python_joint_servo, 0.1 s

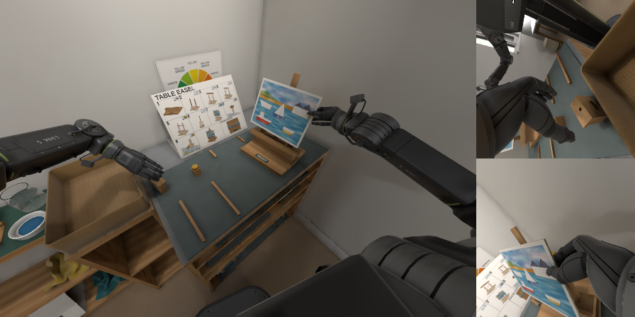R joints -42 70 50 124 -138 39 -55, 505 -438 273, 81 51 -29, 51 -86 -11, 0, tips 15 34 104, 18 45 105, 4 42 104, -10 38 101, -23 40 92. L joints 100 26 -128 56 -16 79 30, 580 135 114, 25 -40 -88, 85 52 0, 70, tips 13 2 104, 17 -81 106, 3 -81 105, -11 -81 102, -24 -81 89. Torso joints 676. Base. Head -20 45. Camera 130 -30 549, 66 -25 -71, -35 -94 0
right.servo_j([-0.733, 1.228, 0.876, 2.157, -2.408, 0.682, -0.967])
right.gripper.move(0.000)
right.move_thumb(0.015, 0.034, 0.104)
right.move_index(0.018, 0.045, 0.105)
right.move_middle(0.004, 0.042, 0.104)
right.move_ring(-0.010, 0.038, 0.101)
right.move_little(-0.023, 0.040, 0.092)
left.servo_j([1.750, 0.454, -2.235, 0.974, -0.275, 1.370, 0.515])
left.gripper.move(0.070)
left.move_thumb(0.013, 0.002, 0.104)
left.move_index(0.017, -0.081, 0.106)
left.move_middle(0.003, -0.081, 0.105)
left.move_ring(-0.011, -0.081, 0.102)
left.move_little(-0.024, -0.081, 0.089)
torso.move(0.676)
base.move(0.000, 0.000, 0.000)
head.move(-0.357, 0.785)

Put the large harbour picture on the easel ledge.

right.servo_j([-0.795, 1.219, 0.854, 2.065, -2.379, 0.457, -1.143])
right.move_thumb(0.015, 0.071, 0.079)
right.move_index(0.016, 0.022, 0.092)
right.move_middle(0.004, 0.036, 0.101)
right.move_ring(-0.010, 0.035, 0.099)
right.move_little(-0.023, 0.041, 0.092)
left.move_thumb(0.013, 0.002, 0.105)
left.move_index(0.017, -0.080, 0.105)
left.move_ring(-0.011, -0.082, 0.102)
left.move_little(-0.024, -0.082, 0.090)
